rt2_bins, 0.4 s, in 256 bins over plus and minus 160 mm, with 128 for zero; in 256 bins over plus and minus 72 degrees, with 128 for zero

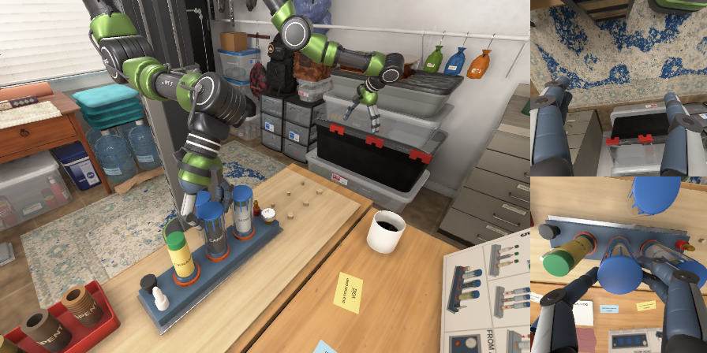R 640 -145 1016, 0 1 -100, -41 91 1, 47, tips 0 -31 144, 12 33 146, -12 32 146. L 442 593 970, 0 0 -100, -100 0 0, 126, tips 0 75 145, 12 -74 147, -12 -74 147. Base. Camera 1014 -248 1383, -68 44 -59, 55 84 -1

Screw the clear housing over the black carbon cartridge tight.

0 127 128 128 128 128 60 190 128 117 132 128 137 130 128 138 131 128 128 128 128 128 128 0 128 128 128 128 128 128 128 128 128 128 128 128
